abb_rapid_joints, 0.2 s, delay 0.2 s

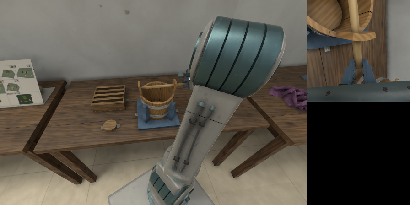R joints 82 7 27 121 47 32 19, 405 -348 229, 61 -13 -78, 72 -33 62, 15. Torso joints 464. Base. Camera -7 108 678, 60 -36 -71, -52 -85 0
MoveAbsJ [82.2,7.3,27.2,121.1,47.0,31.6,19.3], vmax, fine, tool0;
g_MoveTo 14.8;
Set_torso [464.3];
Set_base [0.0,0.0,0.0];

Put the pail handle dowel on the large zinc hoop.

MoveAbsJ [81.6,6.8,27.7,122.0,47.8,31.1,19.7], vmax, fine, tool0;
g_MoveTo 7.0;
Set_base [0.0,-0.1,0.0];
